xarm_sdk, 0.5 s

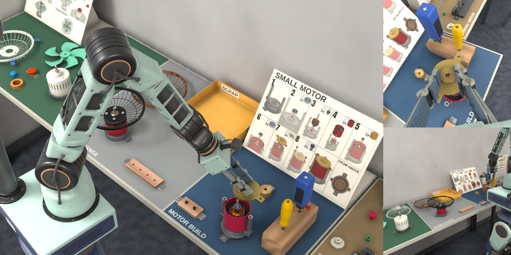R 451 -236 213, 43 -40 -81, -68 -73 0, 30. Base. Camera -315 -905 1418, 46 55 -70, 76 -65 -1
arm.set_servo_cartesian([451.0, -236.0, 213.5, 179.8, -35.9, -43.0])
arm.set_gripper_position(185)
base.move(0.0, 0.0, 0.0)

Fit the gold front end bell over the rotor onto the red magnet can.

arm.set_servo_cartesian([443.5, -228.5, 202.6, 179.7, -36.1, -43.1])
arm.set_gripper_position(0)
base.move(0.0, 0.1, 0.0)
